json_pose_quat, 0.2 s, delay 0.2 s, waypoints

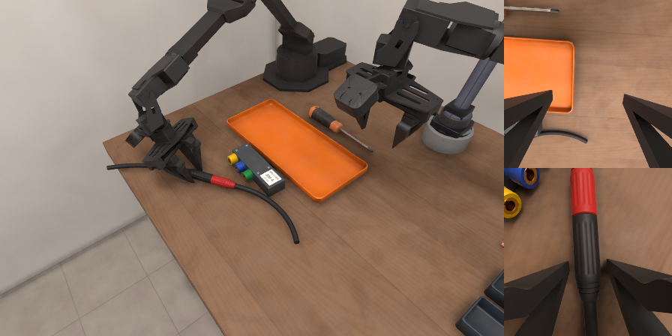R 541 -283 812, -19 33 -93, 86 51 1, 35. L 283 -14 964, -3 -1 -100, -1 100 -1, 66. Camera 716 224 1346, -39 -58 -71, -80 59 -5
{"right": {"position": [0.541, -0.283, 0.812], "rotation": [0.165, -0.486, -0.852, -0.098], "gripper": 0.035}, "left": {"position": [0.283, -0.014, 0.964], "rotation": [0.016, 0.003, -1.000, 0.003], "gripper": 0.066}}

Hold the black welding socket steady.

{"right": {"rotation": [0.166, -0.487, -0.852, -0.099]}, "left": {"position": [0.283, -0.015, 0.964], "rotation": [0.015, 0.003, -1.000, 0.003]}}
